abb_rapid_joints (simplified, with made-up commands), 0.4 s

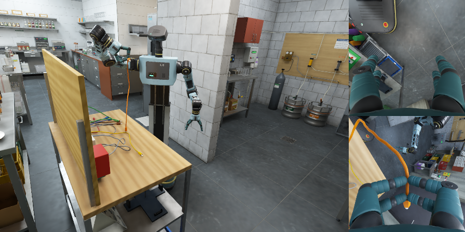R joints 102 26 -57 47 127 -115 -64, 506 -126 1390, -30 71 -64, -25 59 77, 0, tips 19 -7 110, 19 9 111, -19 8 109, -19 -8 109. L joints -29 14 14 122 19 -95 -94, 272 340 834, 0 0 -100, 0 100 0, 112, tips 19 66 131, 19 -66 131, -19 -66 131, -19 66 131. Torso joints 811. Base. Camera 1710 217 1540, -92 -3 -39, -6 100 5
T_ROB_R: MoveAbsJ [101.8,26.1,-56.8,47.2,127.3,-114.8,-64.4], v10, fine, tool0;
T_ROB_R: g_MoveTo 0.0;
T_ROB_R: Set_thumb [18.6,-6.9,109.6];
T_ROB_R: Set_index [18.6,9.0,110.6];
T_ROB_R: Set_middle [-18.6,7.8,108.6];
T_ROB_R: Set_ring [-18.6,-8.0,108.7];
T_ROB_L: MoveAbsJ [-29.0,14.2,13.6,121.8,18.8,-95.1,-93.8], v10, fine, tool0;
T_ROB_L: g_MoveTo 111.7;
T_ROB_L: Set_thumb [18.6,66.0,131.1];
T_ROB_L: Set_index [18.6,-66.1,131.1];
T_ROB_L: Set_middle [-18.6,-66.1,131.1];
T_ROB_L: Set_ring [-18.6,66.0,131.1];
Set_torso [811.0];
Set_base [0.0,0.0,0.0];

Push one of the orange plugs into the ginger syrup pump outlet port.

T_ROB_R: MoveAbsJ [101.7,26.3,-56.8,47.4,127.3,-114.8,-64.3], v10, fine, tool0;
T_ROB_R: Set_thumb [18.6,-3.2,107.1];
T_ROB_R: Set_index [18.6,2.9,106.3];
T_ROB_R: Set_middle [-18.6,4.3,106.3];
T_ROB_R: Set_ring [-18.6,-4.2,106.3];
T_ROB_L: Set_thumb [18.6,66.1,131.0];
T_ROB_L: Set_ring [-18.6,66.1,131.0];
Set_base [-0.1,-0.1,0.0];
